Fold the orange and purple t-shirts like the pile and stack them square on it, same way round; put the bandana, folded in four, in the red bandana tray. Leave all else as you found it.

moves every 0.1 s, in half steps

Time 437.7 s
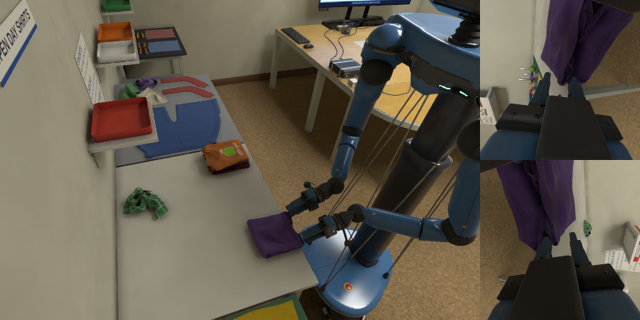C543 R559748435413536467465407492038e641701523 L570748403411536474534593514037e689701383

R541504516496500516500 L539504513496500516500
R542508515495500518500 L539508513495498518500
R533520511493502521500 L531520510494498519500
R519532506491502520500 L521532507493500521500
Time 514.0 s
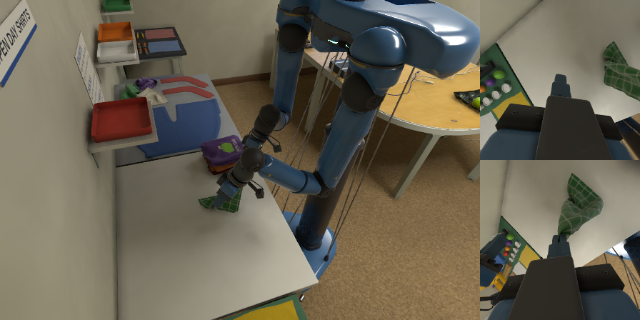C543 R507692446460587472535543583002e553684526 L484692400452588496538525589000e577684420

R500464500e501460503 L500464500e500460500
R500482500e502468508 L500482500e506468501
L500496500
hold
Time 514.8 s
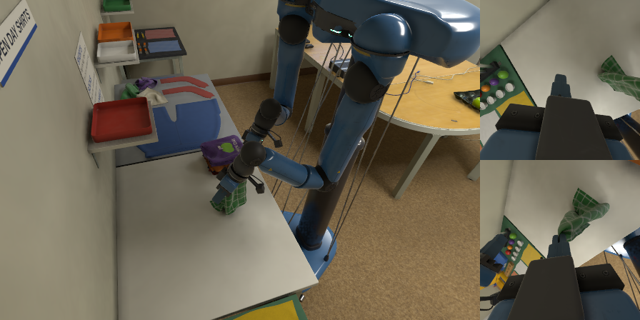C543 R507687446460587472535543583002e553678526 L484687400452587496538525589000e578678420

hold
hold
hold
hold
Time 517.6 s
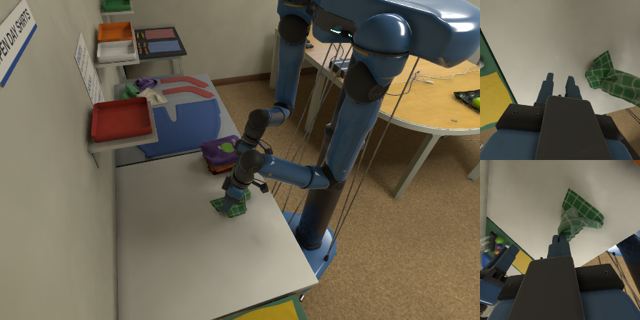C543 R502703451469592475538536585002e555678530 L492705408466594497518510598027e585678422

R483520530503496495500 L526544526510478487500
R481520533502496497500 L526544526509478489500
R481520533502496497500 L526544526507478488500
R481520533502496497500 L524544527507480488500
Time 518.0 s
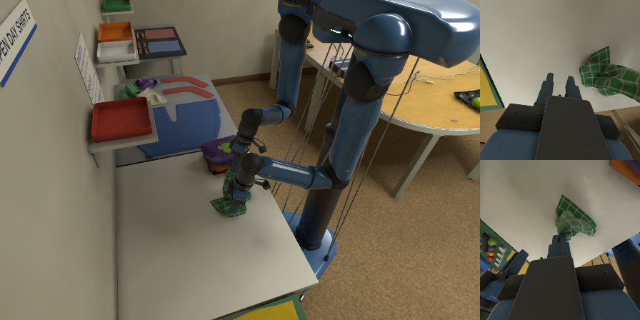C543 R498707458473593475536533587002e558678533 L498715413475597497502503600027e589678422

R481522533502496497500 L522542531505480487500
R483522534502496497500 L521542532504482489500
R483522534502498497500 L521540532503482490500
R483522534502498497500 L521540532503482490500
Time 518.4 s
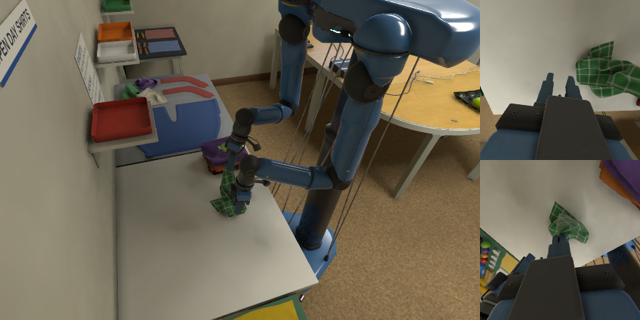C543 R494712465477594476535531588002e562677534 L502725420484599497488501599027e591678422

R482522536502496497500 L520540534505484491500
R479522537502496497500 L518538538505484491500
R479522537502496497500 L517538539503486490500
R481520538502496497500 L515536538503486490500
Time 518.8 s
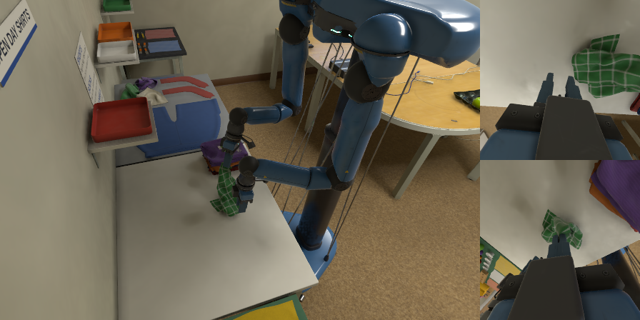C543 R490717473480595476532529590002e564677534 L507733429492600498476500597027e591678421

R482520536 L515534538503486490500
R484516532501498498500 L514530533502488492500
R488512525501498498500 L509522525501492494500
R494506515 L506512515
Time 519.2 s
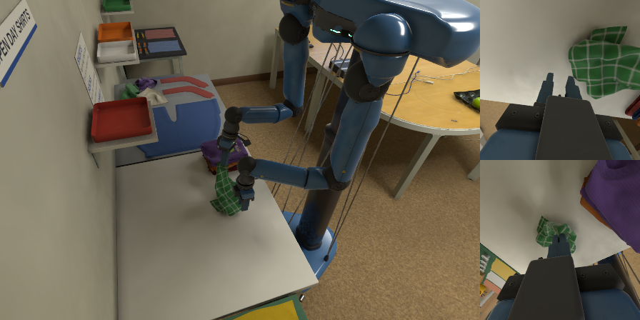C543 R487721480482595476531529591002e566677532 L509739435497600499468500595027e589678421

R498502503
hold
hold
hold
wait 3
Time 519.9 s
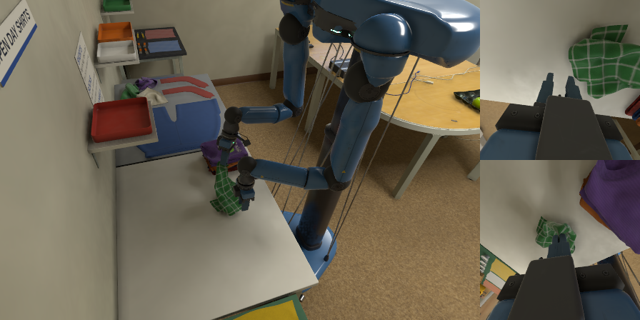C543 R487721480482595476532528591002e566677532 L509739435497600499469500595027e589678421

hold
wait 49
L495504509500490500500
L490508517501480498500
L487512527501474498500
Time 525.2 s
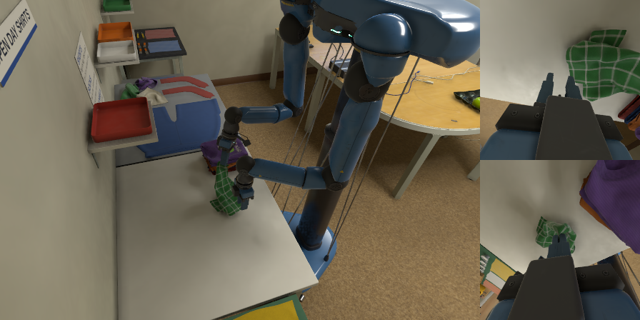C543 R487721480482595476532528591002e566677532 L508741438498600499459500591027e588678421

L486518533501468498500
L486524533502466497500
L485528531504468497500
L489530524503474499500
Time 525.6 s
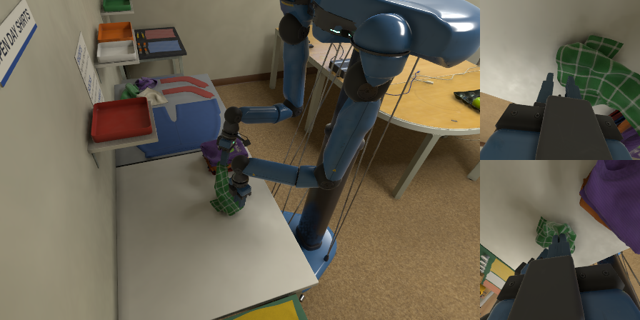C543 R487721480482595476532528591002e566677532 L505746445500600500439500579027e582678423

L495528518500482500500
L498528512500488500500
L497528510500490500500
L498524503
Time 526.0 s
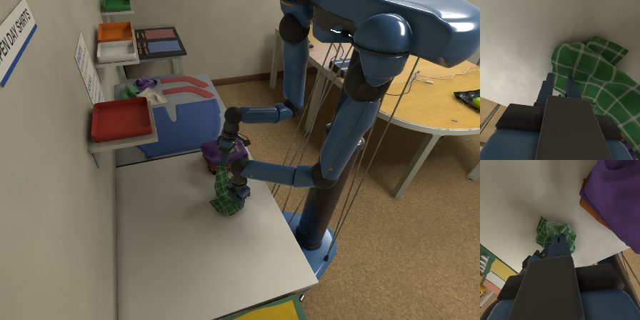C543 R487721480482595476532528591002e566677532 L504753447500600500431500573027e579678424

L499518502500498500500
L500510500
hold
hold
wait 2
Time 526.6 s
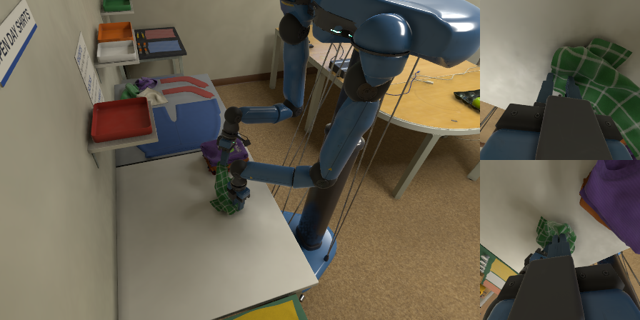C543 R487721480482595476532528591002e566677532 L504755447500600500431500572027e578678424

hold
L500504500
L500508500
hold
L500504500
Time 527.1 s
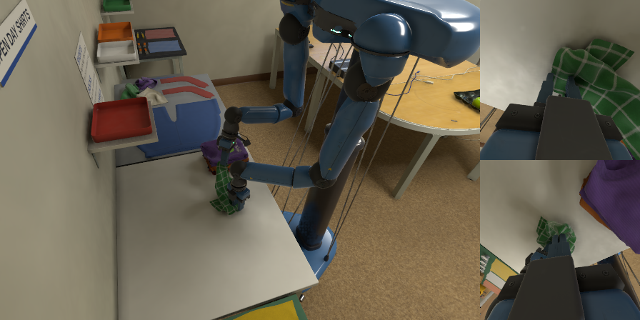C543 R487721480482595476532528591002e566677532 L504756447500600500431500572027e578678424

hold
hold
hold
L500502500
hold
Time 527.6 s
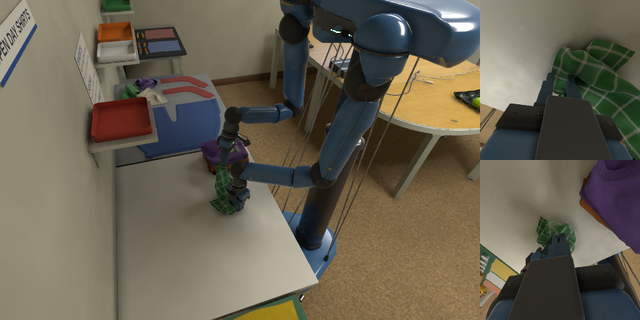C543 R487721480482595476532528591002e566677532 L504756447500600500431500572027e578678424

hold
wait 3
L500502500503500504500
L500504500507500508500
L502502501508500507500
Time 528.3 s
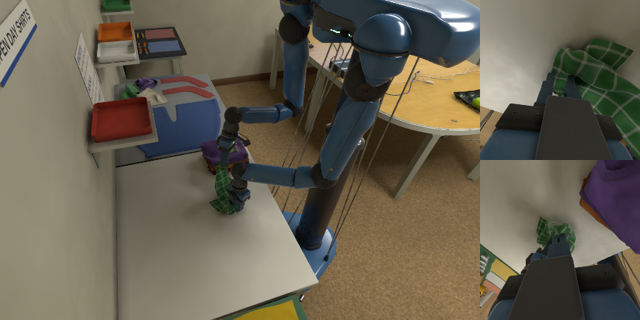C543 R487721480482595476532528591002e566677532 L504756447497600502431496572027e580678424

L502502501505500503500
L500504500
hold
hold
